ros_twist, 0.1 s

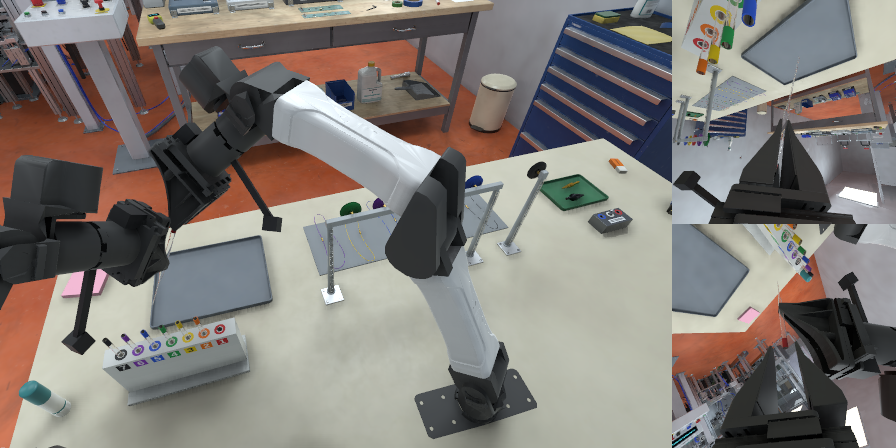R 340 113 266, -4 82 -57, -84 28 47, 28. L 313 162 207, 60 -41 -69, 68 71 16, 6. Camera -82 -20 647, 68 -17 -72, -24 -97 0

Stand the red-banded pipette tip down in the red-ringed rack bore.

right_twist: {linear: {x: -0.011, y: 0.051, z: -0.057}, angular: {x: -0.03, y: 0.00, z: 0.02}}
right_gripper: {position: 0.028}
left_twist: {linear: {x: 0.000, y: 0.000, z: 0.000}, angular: {x: 0.00, y: 0.00, z: 0.00}}
left_gripper: {position: 0.004}
